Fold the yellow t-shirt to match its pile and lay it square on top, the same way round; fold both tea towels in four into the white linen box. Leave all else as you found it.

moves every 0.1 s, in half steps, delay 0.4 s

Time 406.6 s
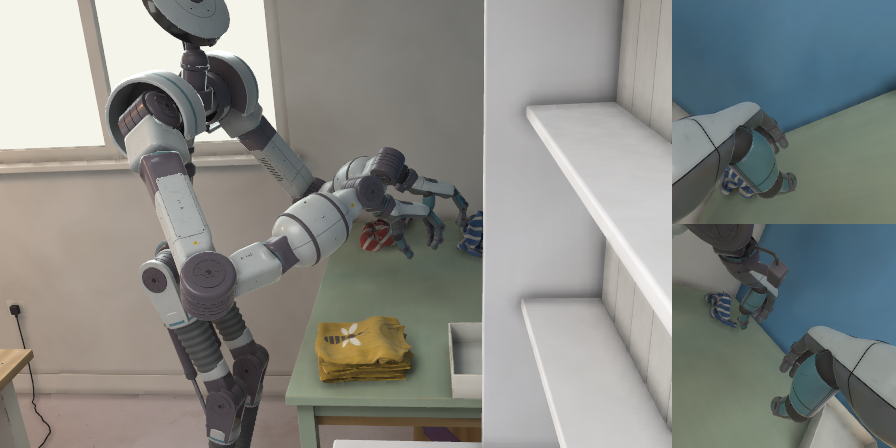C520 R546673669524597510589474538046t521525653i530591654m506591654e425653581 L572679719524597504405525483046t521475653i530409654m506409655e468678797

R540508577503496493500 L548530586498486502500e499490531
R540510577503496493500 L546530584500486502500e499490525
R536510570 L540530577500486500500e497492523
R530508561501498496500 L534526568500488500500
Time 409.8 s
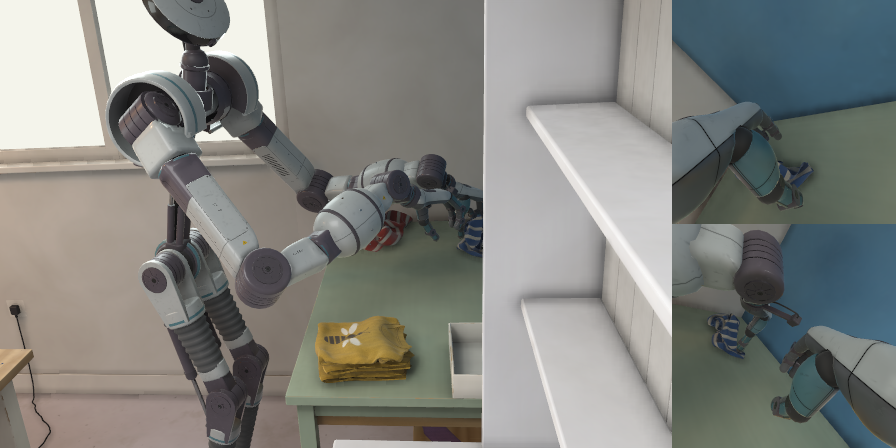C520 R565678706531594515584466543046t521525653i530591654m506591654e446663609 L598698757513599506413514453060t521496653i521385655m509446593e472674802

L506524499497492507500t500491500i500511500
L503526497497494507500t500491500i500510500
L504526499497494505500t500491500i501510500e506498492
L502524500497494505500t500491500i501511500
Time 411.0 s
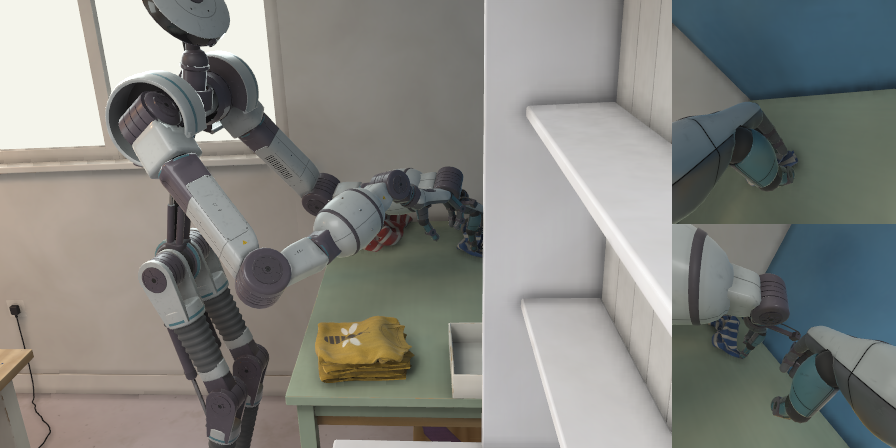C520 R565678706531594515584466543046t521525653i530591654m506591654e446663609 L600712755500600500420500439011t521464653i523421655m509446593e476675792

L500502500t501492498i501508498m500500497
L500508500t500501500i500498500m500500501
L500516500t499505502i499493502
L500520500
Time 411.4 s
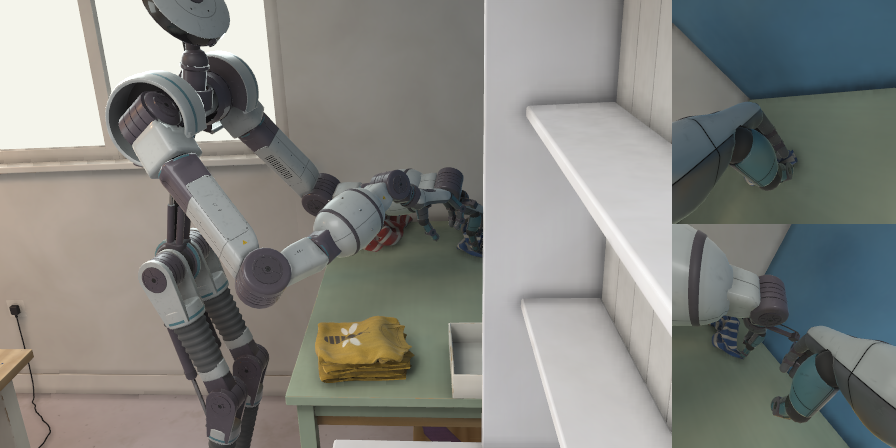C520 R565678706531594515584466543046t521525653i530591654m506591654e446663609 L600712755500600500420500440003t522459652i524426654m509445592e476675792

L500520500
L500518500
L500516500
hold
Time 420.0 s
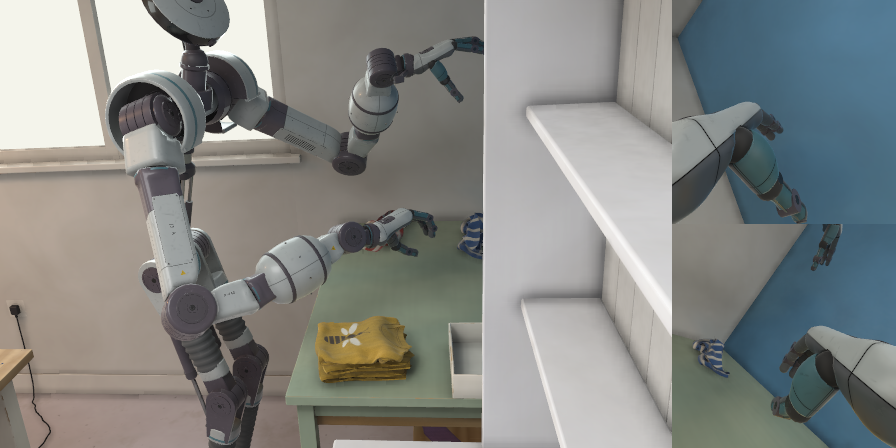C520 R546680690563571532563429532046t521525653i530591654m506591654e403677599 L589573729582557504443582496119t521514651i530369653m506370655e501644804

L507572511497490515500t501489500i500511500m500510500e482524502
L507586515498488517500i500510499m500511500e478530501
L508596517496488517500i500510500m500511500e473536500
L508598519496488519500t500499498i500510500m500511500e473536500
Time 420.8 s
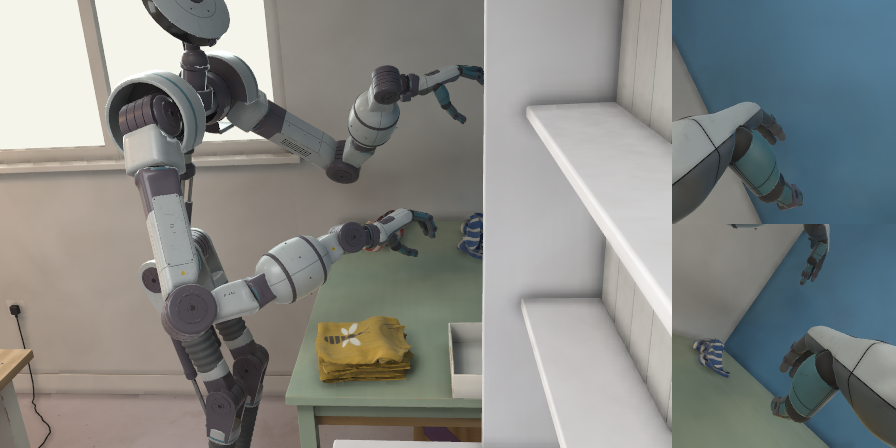C520 R546680690563571533563429532046t521525653i530591654m506591654e403677599 L591598733571570510431571487087t522498653i530393655m506389654e494653805

L508600519498488519500t500489500i500505500m500511500e476528493
L511598520497488521500t500489500i500505500m500505500e478526493
L511600520497486521500t500490500m500505500e477524491
L511598520496486519500t500497499i500506499e479522490
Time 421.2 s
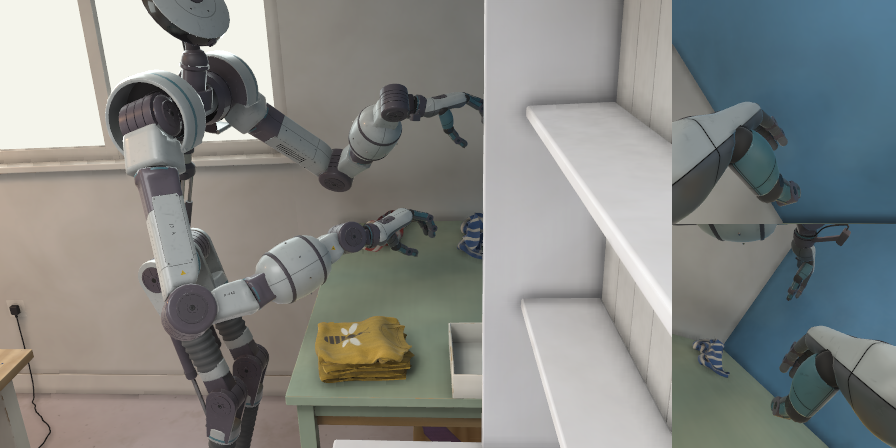C520 R546680690563571532563429532046t521525653i530591654m506591654e403677599 L592620737559579514424561478061t521486653i530406655m506403655e489659804

L509600521494486520500t500501500i500501500m500501500e477524491
L509600523490486521500t500499500m500501500e479524488
L512596526490486519500t500496500i500502500m500502500e481522488
L512598526490486519500t501485498i500509498m500506499e481520488
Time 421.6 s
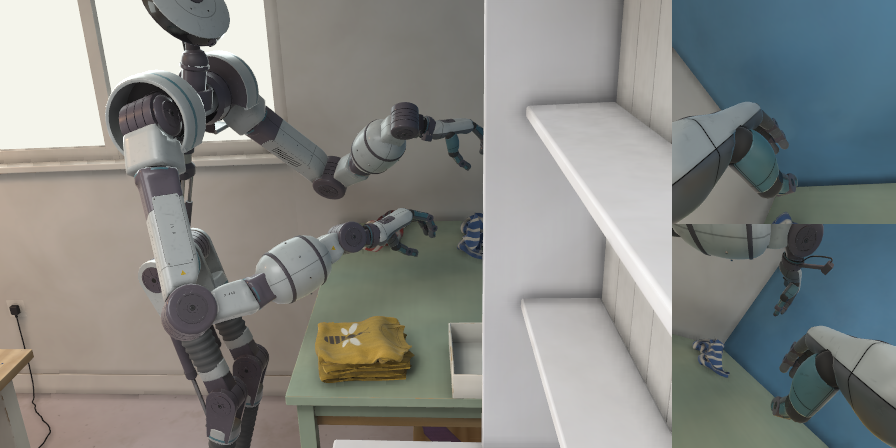C520 R547680690563571532563429532046t521525653i530591654m506591654e403677599 L594641742545588517418548469043t521475653i530412655m506410654e484664802

L512600526490484519500t500499500i500499500m500501500e482518486
L514598526490484519500m500498500e486516485
L512598526490486519500t499506501e488514482
L512602524490486519500e490514482
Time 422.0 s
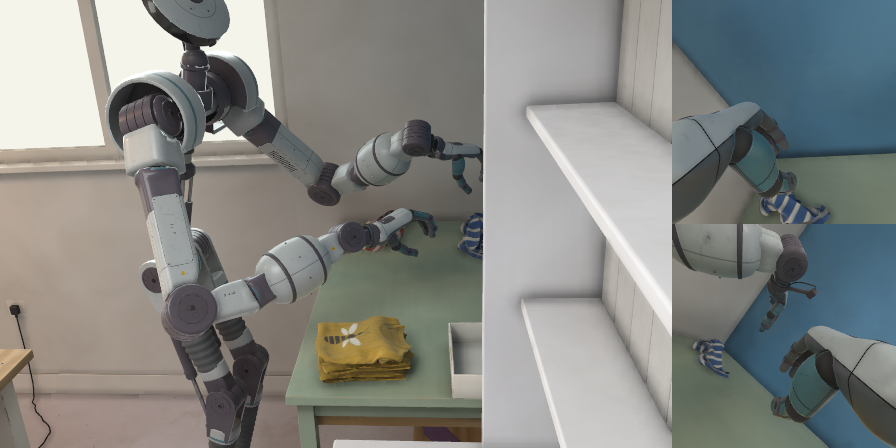C520 R546680690563571532563429532046t521525653i530591654m506591654e403677599 L596663747530594514416533458036t522471653i530416654m506413654e479669800

L511598522490486519500e493512479
L511602520488486519500e497510476
L507596515489488517500e495510479
L507584513492490512500e496508482
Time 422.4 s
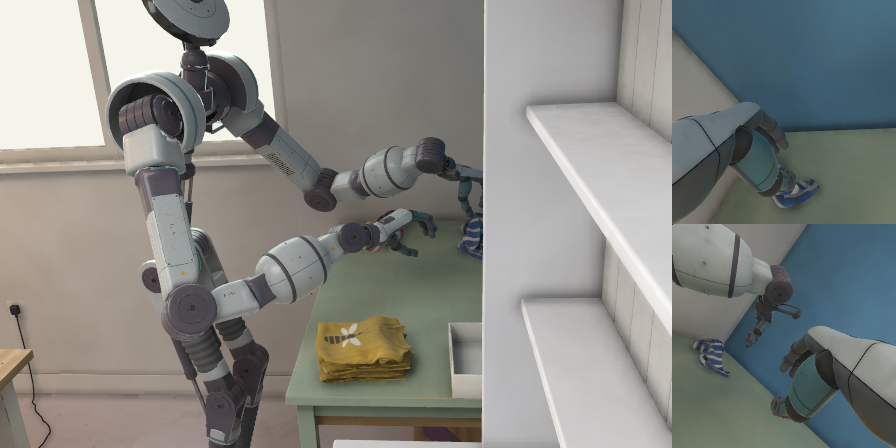C520 R546680690563571532563429532046t521525653i530591654m506591654e403677599 L598684752516598509417518447041t521473653i530412655m506411654e477672796

L504570507494494508500e495508487
L503554503495496505500e496506491
L502530502
L500512502
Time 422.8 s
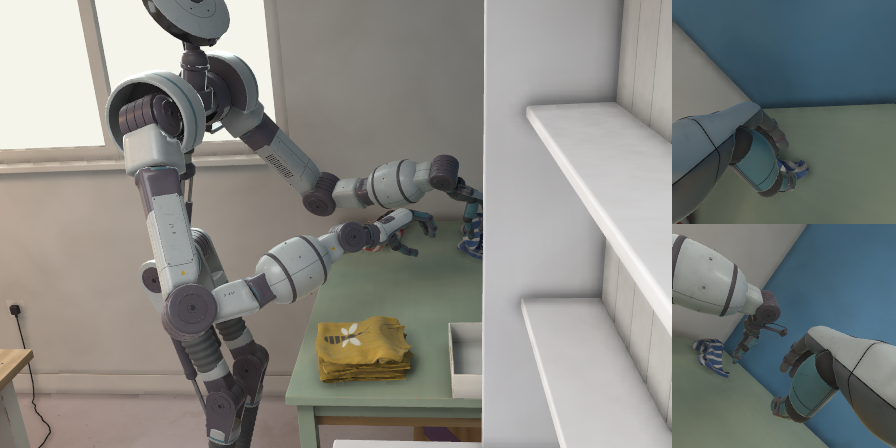C520 R547680690563571532563429532046t521525653i530591654m506591654e403677599 L599704755502600502421503439041t521473653i530412655m506411654e476674792

hold
hold
L500508500
L500516500
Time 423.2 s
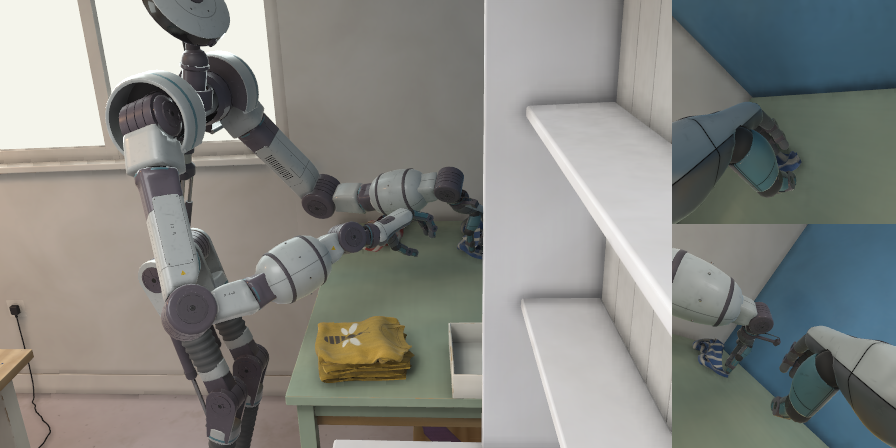C520 R546680690563571532563429532046t521525653i530591654m506591654e403677599 L599712756500600500422500437042t521473653i530412655m506411654e476675790

L500522500498498500500
L500522502
L500520502
L500516500
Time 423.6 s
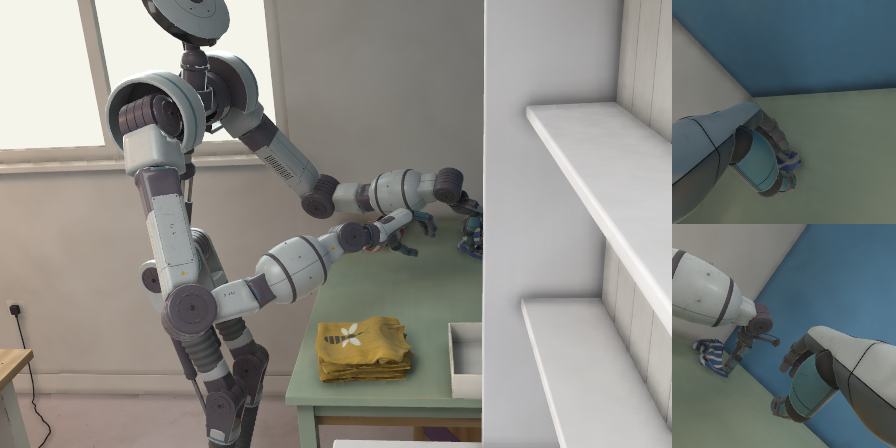C520 R546680690563571532563429532046t521525653i530591654m506591654e403677599 L599713756500600500422500437042t521473653i530412655m506411654e475675790

hold
hold
L500500500
hold
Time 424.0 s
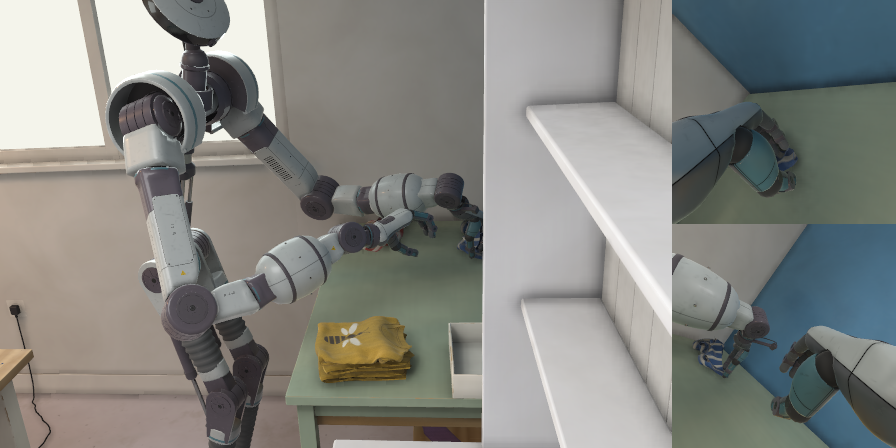C520 R546680690563571532563429532046t521525653i530591654m506591654e403677599 L600717756500600499423499436042t521473653i530412655m506411654e474676790

hold
L500504500
L500506500
L500508500
L500506500
L500506500
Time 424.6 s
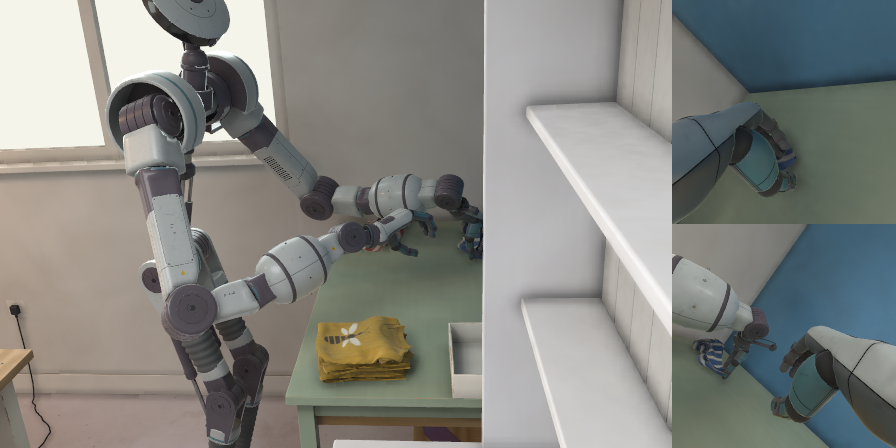C520 R546680690563571532563429532046t521525653i530591654m506591654e403677599 L600718756500600499423500437042t521473653i530412655m506411654e474676790

L500508500
hold
hold
Lm500499501
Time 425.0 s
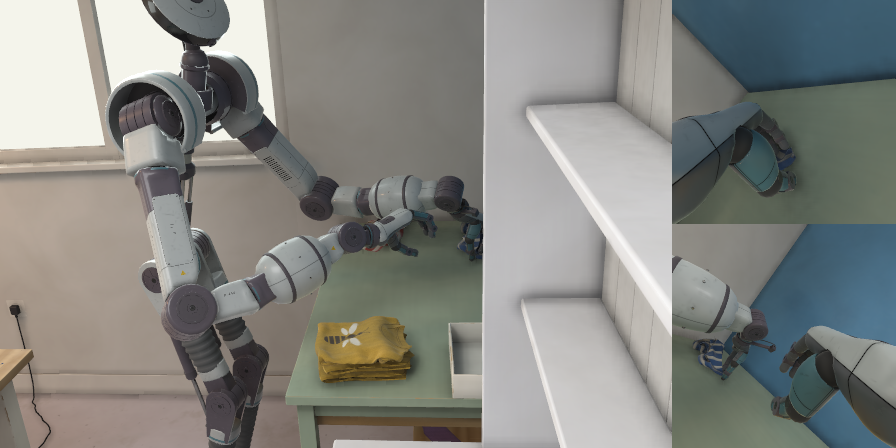C520 R546680690563571532563429532046t521525653i530591654m506591654e403677599 L600719756500600500423500437041t521473653i530412655m506411654e474676789

Lm500499502
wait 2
Lt500499500i500501500m500500501
Lt500496500i500504500m500503500
Lt500495500i500505500m500505500
Lt500495500i500505500
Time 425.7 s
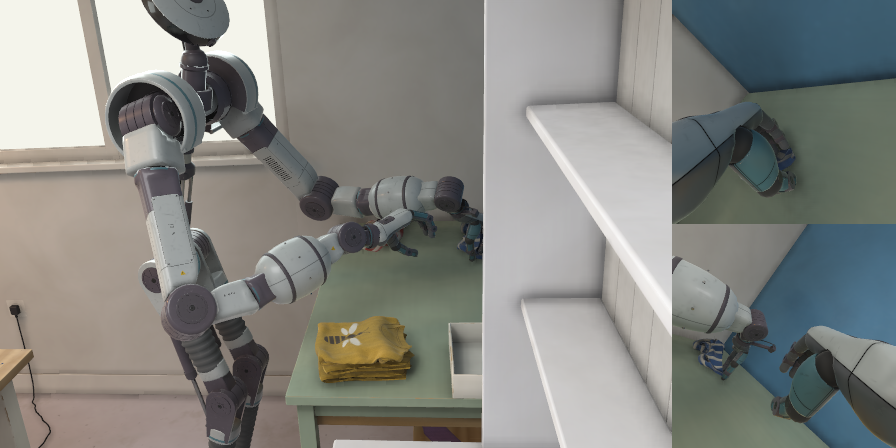C520 R546680690563571533563429532046t521525653i530591654m506591654e403677599 L600719756500600500423500437041t521473653i530412655m506412654e474676789

Lt500496500i500505500m500504501
L498504498t500496500i500505500m500503501
Lt500496500i500505500m500503501
Lt500496500i500505500m500504500
Lt500496500i500505500m500504501
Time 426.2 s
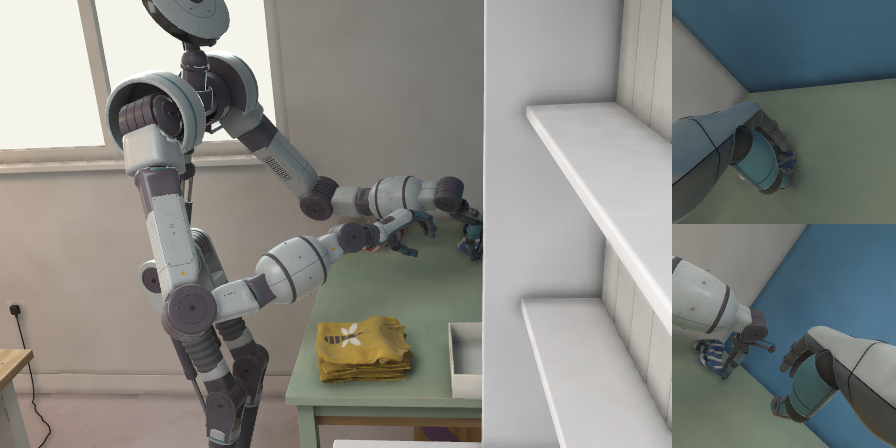C520 R546680690563571533563429532046t521525653i530591654m506591654e403677599 L600719756500600500423500437030t521467653i530418655m506417654e474676789

Lt500496500i500505500m500504501
Lt500496500i500505500m500504501
L500506500t500496500i500506500m500504500
Lt500496500i500506500m500504500
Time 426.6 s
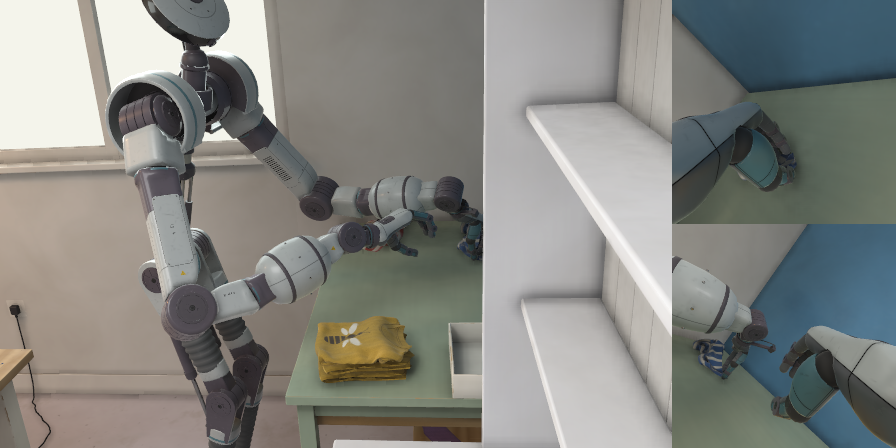C520 R546680690563571532563429532046t521525653i530591654m506591654e403677599 L600719756500600500423500437019t522463653i530424655m506422654e474676789

Lt500495500i500506500m500504501
L500508498t500494500i500507500m500504501
Lt500493500i500508499m500504501
L498508498t501493499i500508498m500505500
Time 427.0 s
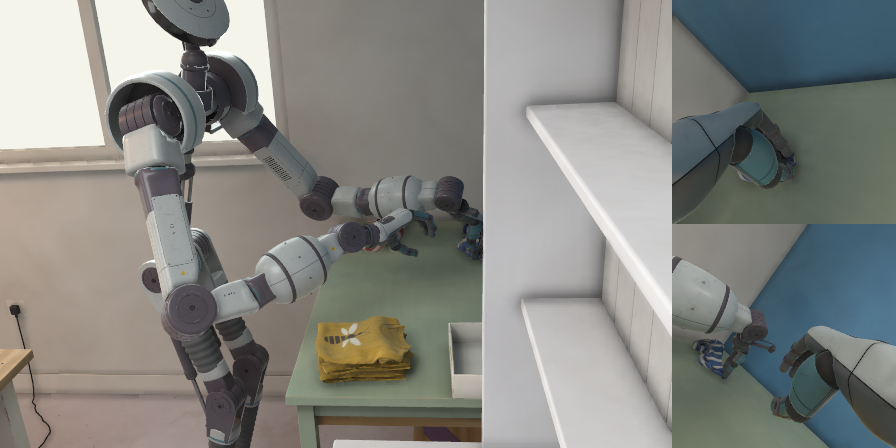C520 R546680690563571532563429532046t521525653i530591654m506591654e403677599 L600719756500600500423500437011t521459654i530429655m506428654e474676789

Lt501496499i500506498m500505500
Lt501497499m500506500
Lt502487497i499509497m500502499
L500506498t503475492i499516494m500504497
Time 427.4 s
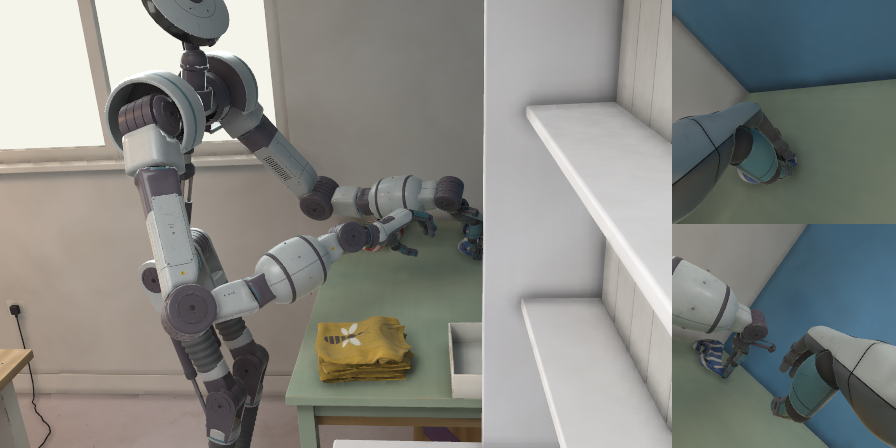C520 R546680690563571532563429532046t521525653i530591654m506591654e403677599 L600719756500600500423500437003t520456654i530434656m506432655e474676789

Lt505465486i498523490m501508495
L500506500t505465485i498524489
hold
hold
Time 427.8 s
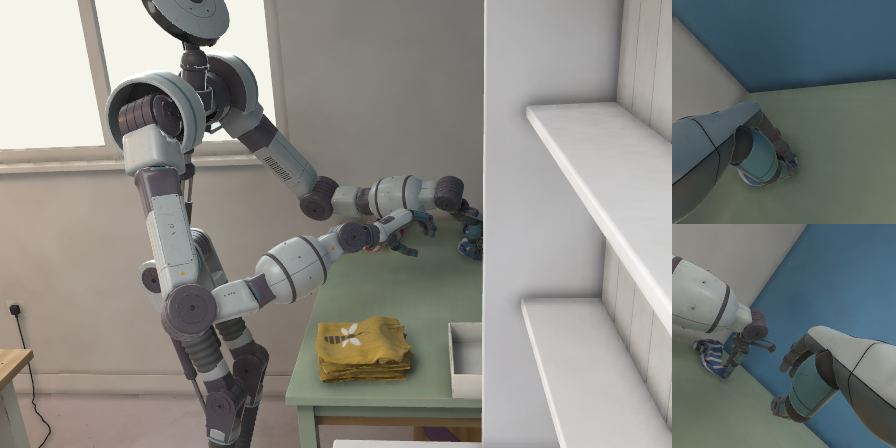C520 R546680690563571532563429532046t521525653i530591654m506591654e403677599 L600719756500600500423500437000t520456654i531436656m506435654e474676789

hold
L498508502
hold
hold
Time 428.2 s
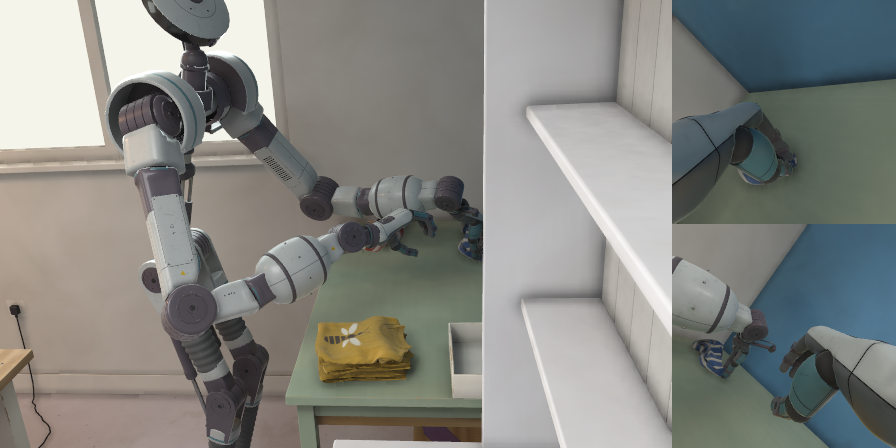C520 R546680690563571533563429532046t521525653i530591654m506591654e403677599 L600719756500600499423500437000t519455654i529436655m507435654e474676789

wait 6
L498506500
hold
hold
L498488498503502497500
L497468497505504495500
L497446495506504492500
L496432493506506492500t506468487
L496428491508506492500
L496428493508506492500
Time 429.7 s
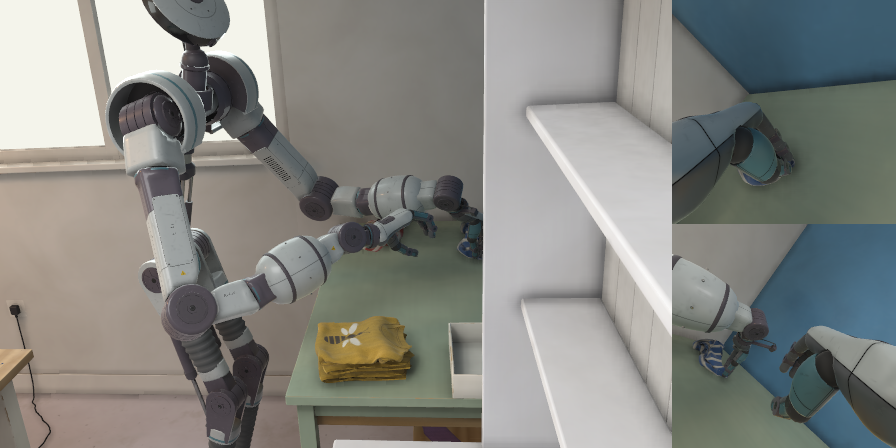C520 R547680690563571533563429532046t521525653i530591654m506591654e403677599 L599716755502600501422502438000t519452653i529437655m507436654e474677790

L496430491508508492500e508488517
L496436493506506492500e508488519
L497460495503504495500
L498488498
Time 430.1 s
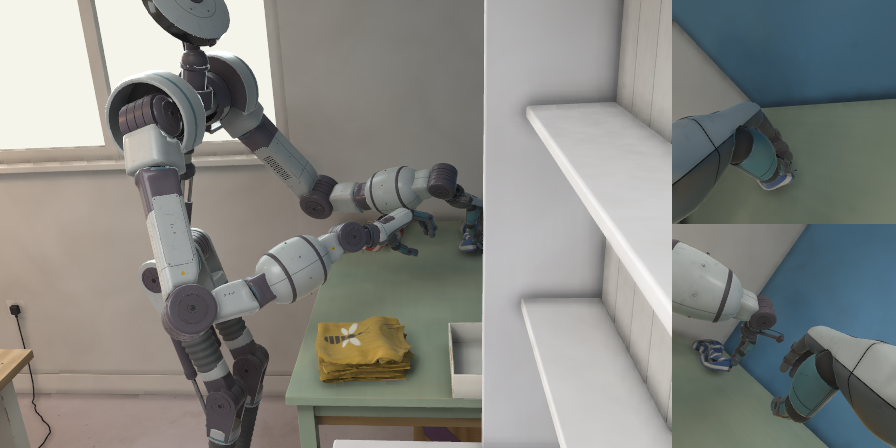C520 R546680690563571533563429532046t521525653i530591654m506591654e403677599 L599701754509599507420511441000t519452653i529437655m507436654e474676792

hold
hold
hold
L497478495503504495500
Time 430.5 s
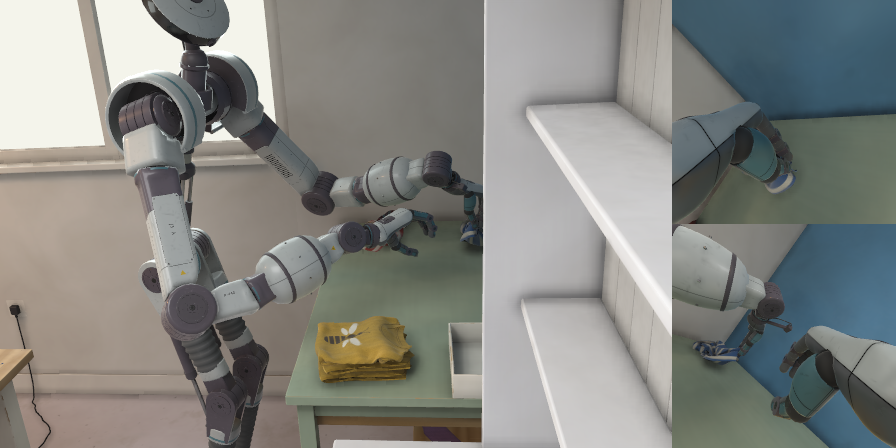C520 R546680690563571533563429532046t521525653i530591654m506591654e403677599 L598692753513599509418516444000t519452653i529437655m507436654e475674795

L495450487506508490500
L491426479507510486500
L491416477507512484500
L488410476507514484500e511486520
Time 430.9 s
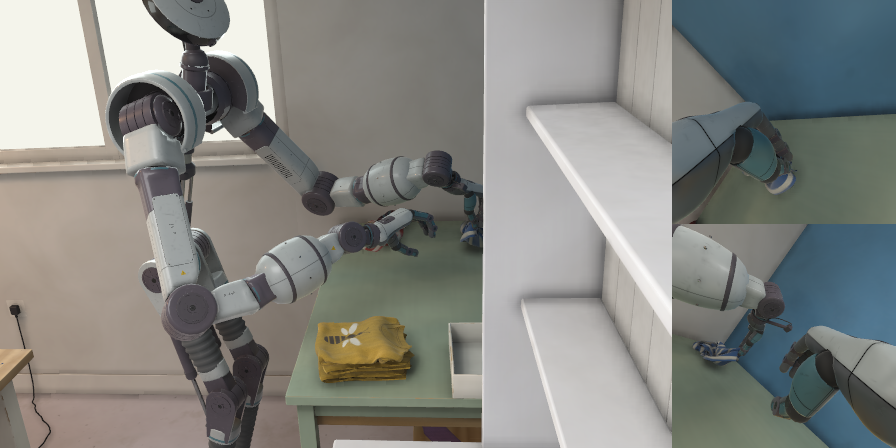C520 R547680690563571532563429532046t521525653i530591654m506591654e403677599 L598690753514599510418517445000t519452653i529437655m507436654e475674795

L491408477509514484500e515482521
L491408477509514484500e514482517
L489410478509514484500e514482515
L489408478508514482500e516480517
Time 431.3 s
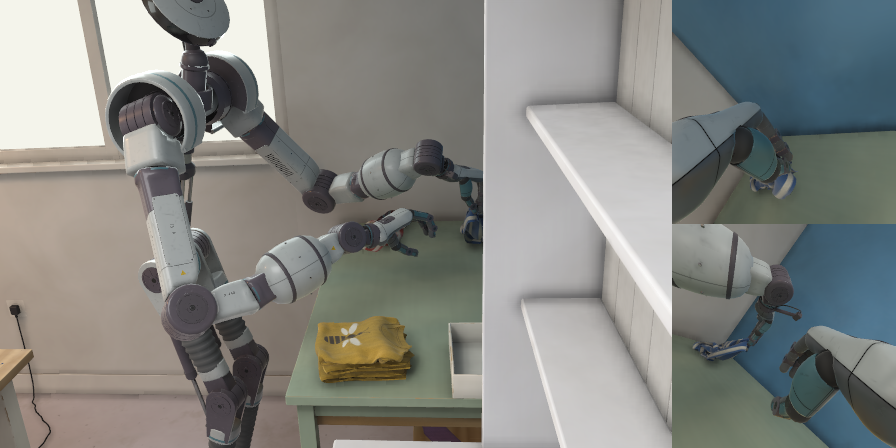C520 R546680690563571533563429532046t521525653i530591654m506591654e403677599 L597673748526596513416529454000t519452653i529437655m507436654e477672798

L491406477508516482500
L491406479509516484500m500509495
L491408479507514484500
L492408481504512483500e523476509
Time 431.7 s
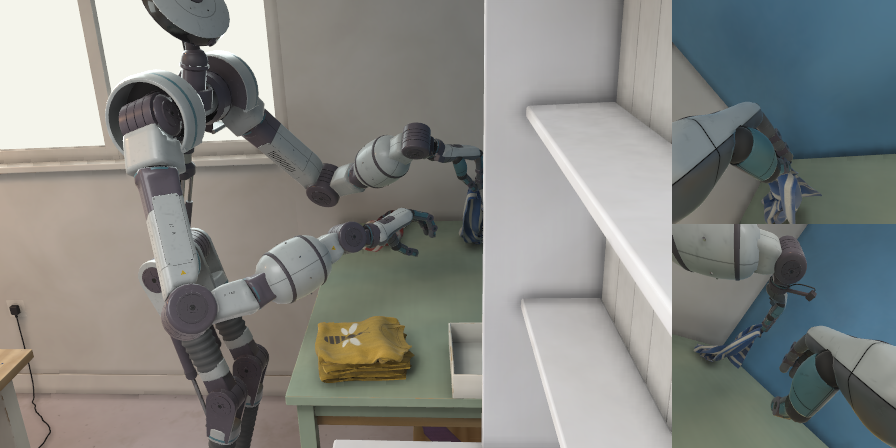C520 R547680690563571533563429532046t521525653i530591654m506591654e403677599 L595653744540590516417543465000t519451653i529437655m507435654e480668801

L492408481504512483500e523474511
L492406481504512483500e524474507
L490408482502510483500e525476503
L492408481502510483500e525474503
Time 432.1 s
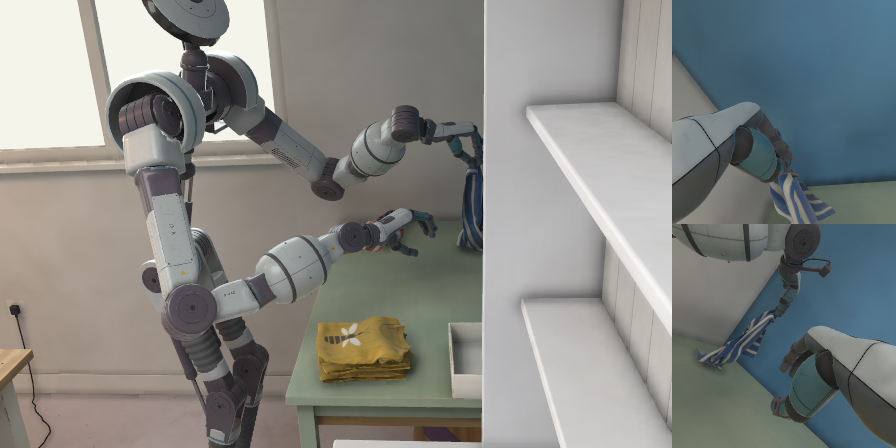C520 R546680690563571533563429532046t521525653i530591654m506591654e403677599 L594633739552584516420554476000t518451653i529437655m506436654e485663803

L492408481502510483500e525472501
L492404483502510483500e527470500
L492408483502512483500e527472500
L492408483504512483500e527470502
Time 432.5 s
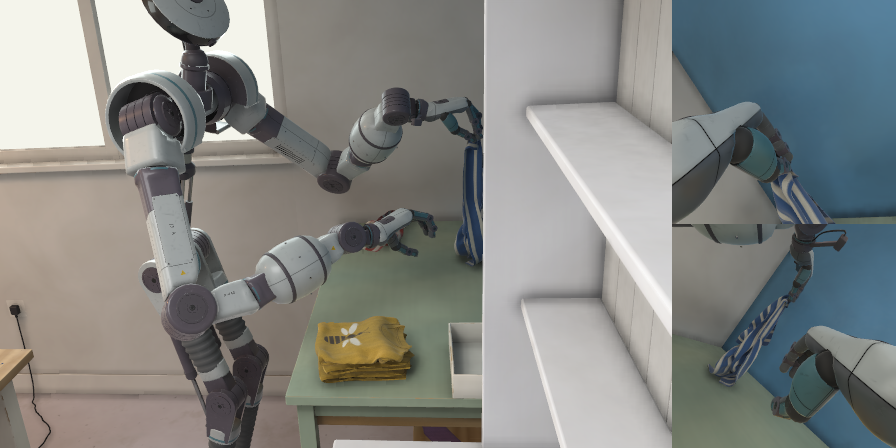C520 R546680690563571532563429532046t521525653i530591654m506591654e403677599 L592613735563576513425565483000t518451653i529437655m506436654e490658804

L493406485502510481500e527468500
L493414485502510483500e523468501
L493428487503510487500e520474499
L496440491501508487500e516478500
